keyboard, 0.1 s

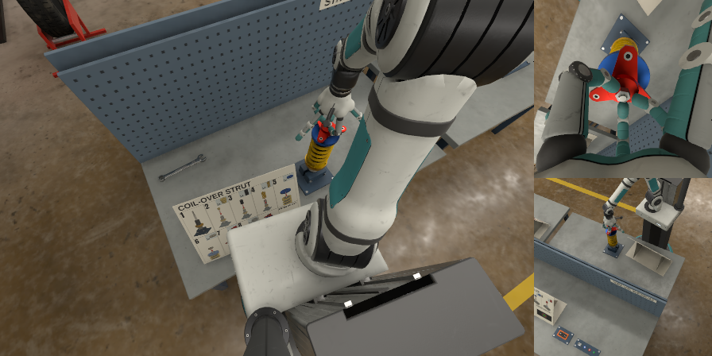R 201 633 504, 2 100 -2, -21 2 98, 25, tips 0 -21 133, 113 -36 130, 13 17 132, -12 17 133, -112 -36 130. Base. Head -19 64. Camera 982, 0 90 44, 100 0 0

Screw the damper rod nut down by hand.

> q11 x1
